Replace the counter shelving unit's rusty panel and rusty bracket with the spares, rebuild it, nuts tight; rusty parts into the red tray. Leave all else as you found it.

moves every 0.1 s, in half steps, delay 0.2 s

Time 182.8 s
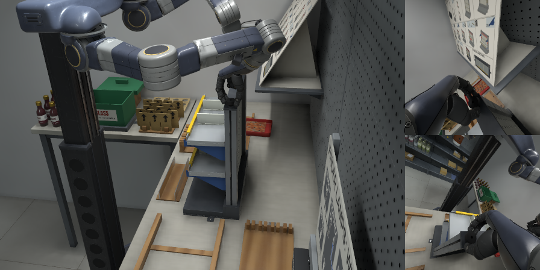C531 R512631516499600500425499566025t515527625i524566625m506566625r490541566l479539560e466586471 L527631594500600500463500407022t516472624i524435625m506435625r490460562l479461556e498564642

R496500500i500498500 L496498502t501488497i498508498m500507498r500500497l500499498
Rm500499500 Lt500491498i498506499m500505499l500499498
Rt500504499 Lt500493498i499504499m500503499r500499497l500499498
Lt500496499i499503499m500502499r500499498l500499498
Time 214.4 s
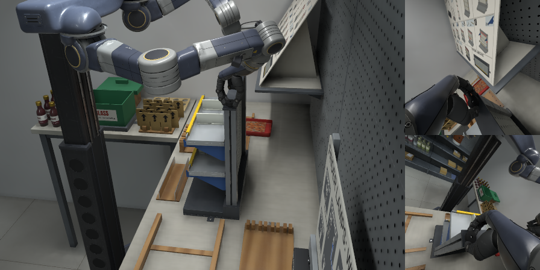C531 R512632515499600501426499568020t516529624i524564625m505564624r490540562l479540556e465588470 L527632593500600500461500408020t514469623i523434624m505433624r490460562l479461556e498564642

R494500502498612500500t501514496i499495498m501495498l500500498 L496500504500612500500t501477492i498511497m501510497l500500498e477548601
R496498502500618500500t502509498i499497499m500496499r500501497l500501498 L496500504498616500500t496483494i499509498m501505498r500499497l500499498e463558610
R500498502502616500500t505506499i499499500m500497499l500501498 L498500502500614500500t491487496i499508498m501504499l500499498e451560609
R500498502502610498500t506503499i499500500m500498499l500501498e416480460 L500500502500610498500t489492497i500504499m501502499r500499498l500499498
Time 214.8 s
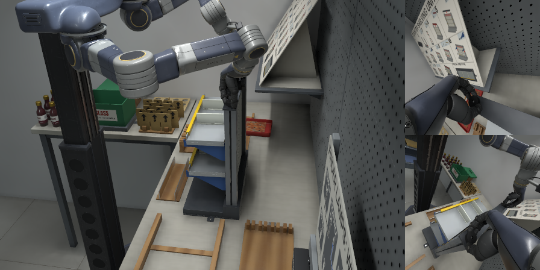C531 R511632515500600499493501600022t512528624i524565624m506566625r491541559l479540553e448585457 L526632594499600500408499460018t523468623i523435625m506434624r490460559l479460553e493571661

R500498502500598498500i499499500m500497499r499501499 L500498502498600498500t486495498m501501500r500499499
R496498502500588498500t506504499i499497499e451460487 L498498504498588500500l500499499e441526566
R496498504500582500500t505510498i499494498m500495498e466474492 L499498510500580500500t488494498m500504499r499499499e449502549
R498498504500578500500t503516496i499491497m499490496r500501500e484496495 L501498514498578498500t489496498r499499499e458504533
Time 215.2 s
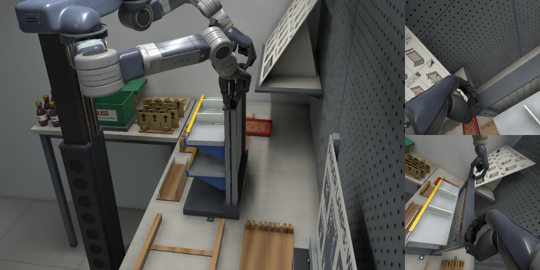C531 R511632515499600500563500578023t516528623i524566625m506567625r490542557l478541552e433578450 L526632592499600500406499533014t521465622i523438624m507433624r490459557l478459551e481579679

R500498500498576498500t502519494i498489497m499485494e500512498 L505498514498576498500t495495499i500502500m500506499r500499499e472528524
R502498498498578498500r500501499e516526501 L507498515498574500500t494499500i500501500m500505499r500499499e491548513
R502498498498582500500t505516495i498491498e536528508 L507498515500576500500t493502501m500503499e508546503
R502498496498584500500t506515496i498493498m499487496 L505498510500580500500t490505502i500499501m500503500r500499500e519548489
